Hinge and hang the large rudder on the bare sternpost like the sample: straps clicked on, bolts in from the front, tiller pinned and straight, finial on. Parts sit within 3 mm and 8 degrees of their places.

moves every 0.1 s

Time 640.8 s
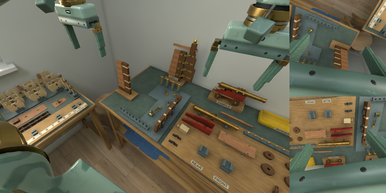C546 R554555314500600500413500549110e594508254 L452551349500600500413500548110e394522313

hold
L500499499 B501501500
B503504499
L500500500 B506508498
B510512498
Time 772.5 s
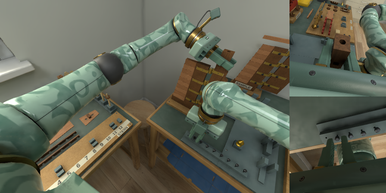C546 R546618304493600493575500434016e597566254 L568556333571531436433499425022e471555328

hold
hold
R499499499500500500484
hold
hold
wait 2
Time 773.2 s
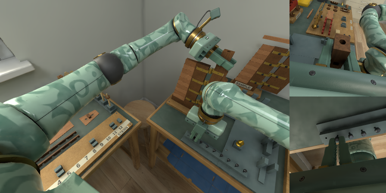C546 R546618304493599493575500434007e597566254 L568556333571531436433499425022e471555328

hold
R500494499
R500489499
R500487499
R499488500
R500489500501500499500
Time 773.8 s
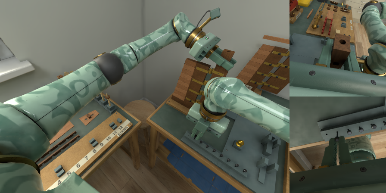C546 R546614304493600493575500434007e598563255 L568556333571531436433499425022e471555328

R500490501502500497500
R501490504506500494500
R502491508511500491500
R504494512517500486500e498498502
R506498515521499482500
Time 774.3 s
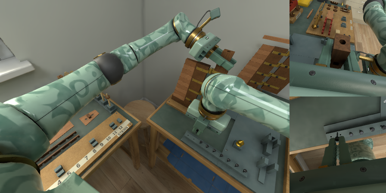C546 R548610307507599508575500434007e598560256 L568556333571531436433499425022e471555328

R506501516523499480500
R506501517524500479500
R505500517525500479500
R505499517525499479500
R505498516525499479500
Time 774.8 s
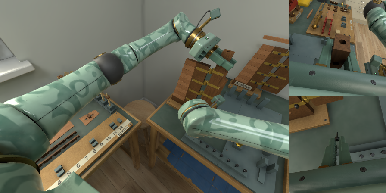C546 R551610317541578547576500435007e593561259 L568556333571531436433499425022e471555328

R505498515525500479500
R504498515525500480500
R504497515525499480500
R504496514523499481500
R505497513520500483500
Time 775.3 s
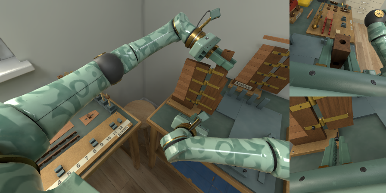C546 R554609325561531573576500435007e584568263 L568556333571531436433499425022e471555328

R506497513516500486500
R507497512511500490500
R507498509506500495500
R505499506
R503499503
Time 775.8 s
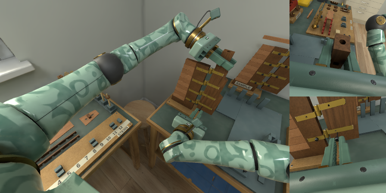C546 R557609331565508576576500435007e580570264 L568556333571531436433499425022e471555328

hold
hold
hold
R500499502499498501500
R501499505499497501500
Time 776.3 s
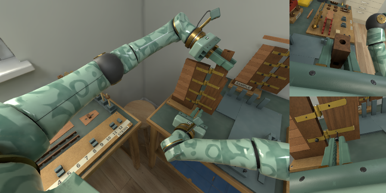C546 R558608332563510577577500437007e580569264 L568556333571531436433499425022e471555328

R503499505
R504499505
hold
hold
hold
hold
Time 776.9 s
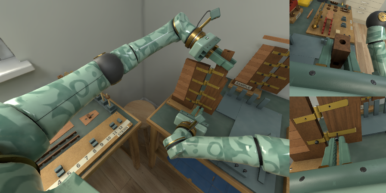C546 R559608334562510578578500437007e581566265 L568556333571531436433499425022e471555328

R503499503
R506499507500499500500
R507499508
R505499506
R503499504
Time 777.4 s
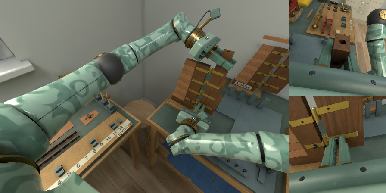C546 R562608337562510578578500438007e581564265 L568556333571531436433499425022e471555328

R502499503
R502499501
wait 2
R501499500
R500499499500501500510
R500499499500501500509
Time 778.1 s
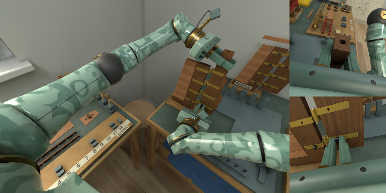C546 R562608337562510578578500438017e581564265 L568556333571531437434499425022e471555328

hold
hold
R498499498
R495499495e499500501
R492499491e499502500
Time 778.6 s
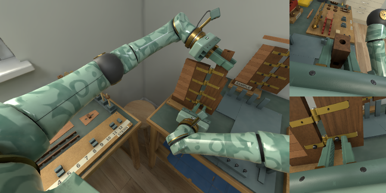C546 R561608336562510578578500437016e581564265 L568556333571531436433499425022e471555328

R491499489
R491499487498500501500
R491500484494500505500
R490501481489500509500
R492501479483501513500
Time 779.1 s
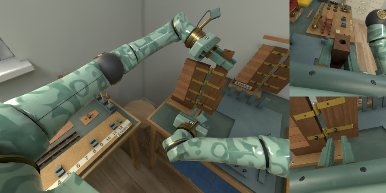C546 R556609329561521576578500438016e583565264 L568556333571531436433499425022e471555328

R495501478479501516500e519484494
R497500478476501519500
R498500478474501521500
R498500478474501521500
R497499477474501521500
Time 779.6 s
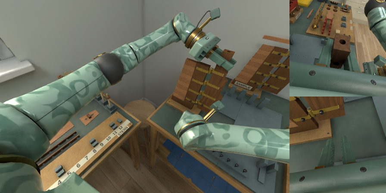C546 R555610318546569556577500436016e594557259 L568556333571531436433499425022e471555328

R496498476474501521500
R495497476474501522500
R496497476474501522500
R496496476474501521500
R495498478476501520500
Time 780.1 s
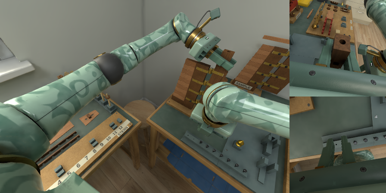C546 R553609307517596520576500435016e602553253 L568556333571531436433499425022e471555328

R495502481480501517500
R497508486485501513500
R498512490490501508500
R499512495495501504500
R499510498
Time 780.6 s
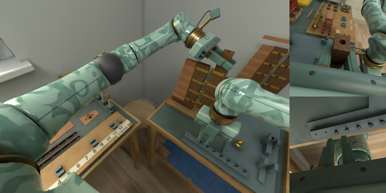C546 R551613299493599492575500434016e604557251 L568556333571531436433499425022e471555328

hold
R499502499
hold
hold
R500505500
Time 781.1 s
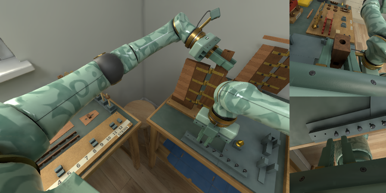C546 R551614299493599492575500434016e604558251 L568556333571531436433499425022e471555328

R500510500501500499500
R499510500
R499505500
R499502500
hold
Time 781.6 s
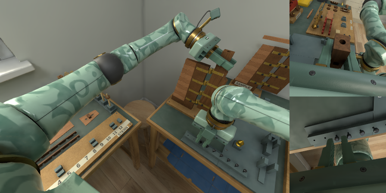C546 R551618300494600492575500434016e603561251 L568556333571531436433499425022e471555328

hold
R500499499500500500484
hold
hold
hold
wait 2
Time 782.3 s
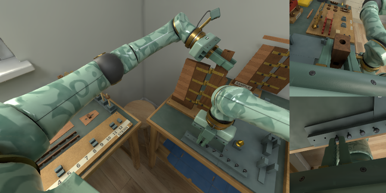C546 R551618300494600492575500434007e603561250 L568556333571531436433499425022e471555327

R499494499
R499489499
R500487499
R500488499
R499488500501500499500
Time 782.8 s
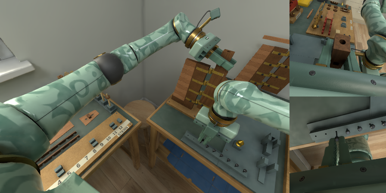C546 R551613300494600493575500434007e604557251 L568556333571531436433499426022e471555328

R499489502502500498500
R498489507506500495500
R498488512511500491500
R497489518517500486500e491492510
R496491523521500482500e486493514
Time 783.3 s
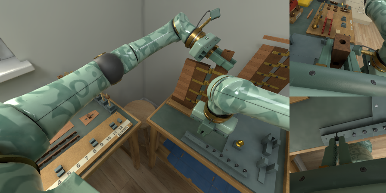C546 R551608306510599512575500434007e602553254 L568556333571531436433499426022e471555328

R495492525523501480500e482493517
R495492526524501479500
R495492526524500479500
R495491526524500479500
R495491525524501479500
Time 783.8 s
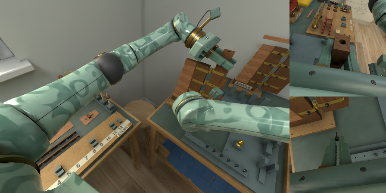C546 R548604320544575549574500433007e590549263 L568555333571531436433499426022e471555328

R494490524524501479500
R494489524524500479500
R494489524524500479500
R495490523522501480500
R497491521520501482500
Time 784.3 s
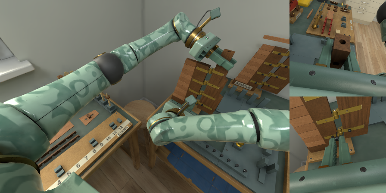C546 R546599333565528570573500432007e572551271 L568555333571531436433499426022e471555327

R500492518515500486500
R503495515510500491500
R505497511505500495500
R505499507502500498500
hold
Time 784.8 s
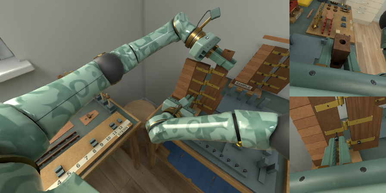C546 R548597339567511573573501432007e566554273 L568555333571531436433499425022e471555327

R501499500
hold
hold
R500499501
R500500503
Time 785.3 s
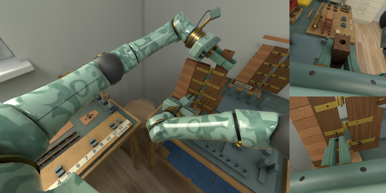C546 R548597340568511573573500432007e566553273 L568555333571531436433499425022e471555328

R501500504
R502499504500499500500e503504499
R502498504e506506498
R502499503e505506498
hold
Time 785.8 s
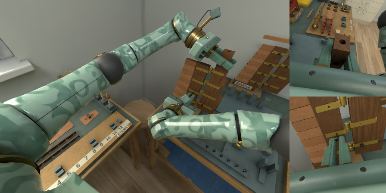C546 R549597342567511573574500433007e567555272 L568555333571531436433499425022e470555328

hold
R500499499
hold
R500499500
R503499503
R506499506
R506499507
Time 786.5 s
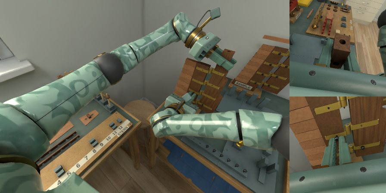C546 R551597344567511573574500433007e567555272 L568555333571531436433499425022e471555327

R505499506
R503499504
R503499502
R502499502
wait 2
R501499500
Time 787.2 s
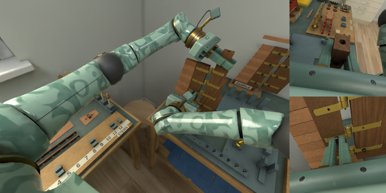C546 R552597346567511573574500433007e567554272 L568555333571531436433499426022e471555328

R500499499500500500510
R500499499500500500509
hold
hold
R499499498
